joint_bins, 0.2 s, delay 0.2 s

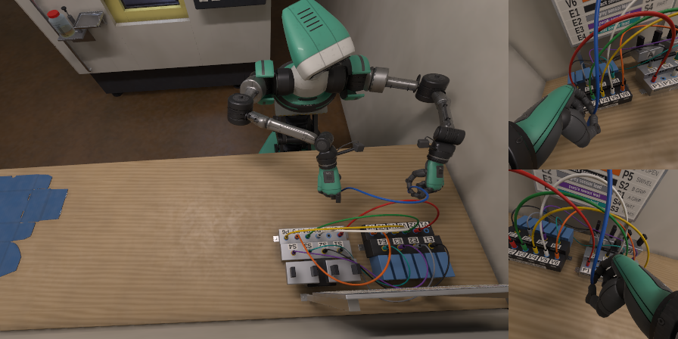R joints 131 22 -99 85 -97 65 -96, 628 41 161, 5 36 -93, 99 -16 0, 0, tips 19 37 107, 20 53 108, 6 45 62, -10 43 56, -22 41 51. L joints 127 65 -94 90 94 -65 42, 627 294 162, 5 -37 -93, -99 -14 0, 0, tips 18 -38 107, 19 -53 109, 7 -45 63, -10 -43 56, -22 -41 51. Torso joints 155. Base. Camera 934 -235 1003, -45 -3 -89, 3 100 -5

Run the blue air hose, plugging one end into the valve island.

128 127 128 126 128 128 127 0 128 128 128 128 128 128 128 128 128 128 128 128 128 128 128 127 128 128 127 129 129 127 1 128 128 128 128 128 128 128 128 128 128 128 128 128 128 128 128 128 128 128
